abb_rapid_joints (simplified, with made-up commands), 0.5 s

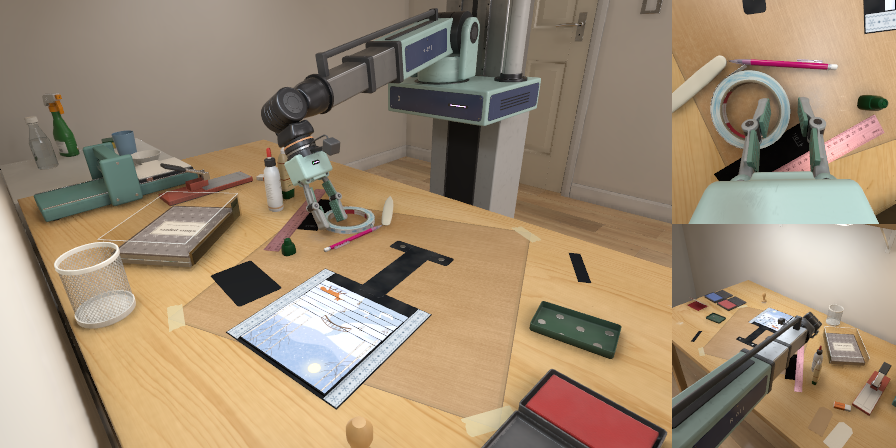R joints -10 82 86 119 31 -80 91, 688 229 27, -4 50 -86, 100 7 -1, 35. Torso joints 582. Camera 1151 822 382, -56 -70 -44, -76 64 -5
MoveAbsJ [-10.0,81.5,85.6,119.3,30.6,-80.1,91.0], v10, fine, tool0;
g_MoveTo 35.5;
Set_torso [581.5];

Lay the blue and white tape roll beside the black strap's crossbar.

MoveAbsJ [-10.1,81.3,85.9,119.5,30.5,-79.8,90.9], v10, fine, tool0;
